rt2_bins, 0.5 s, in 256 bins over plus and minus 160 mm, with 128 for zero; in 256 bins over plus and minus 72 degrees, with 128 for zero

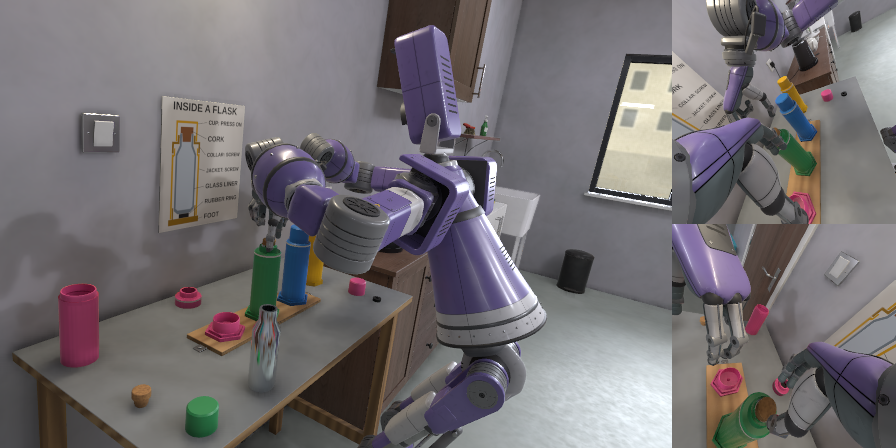R 436 180 280, 0 0 -100, 71 71 0, 47, tips 15 16 124, 24 77 125, 6 78 125, -10 41 66. L 335 299 280, 0 0 -100, -54 84 0, 85, tips 15 3 124, 24 -97 126, 6 -97 126, -10 -40 66. Base. Camera -246 1052 571, 47 -85 -24, -85 -51 13

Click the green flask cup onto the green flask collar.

0 128 128 128 128 128 128 131 128 128 128 128 128 128 128 128 128 128 128 128 128 128 128 128 128 128 29 128 128 128 128 128 128 128 128 128 128 128 128 127 150 128
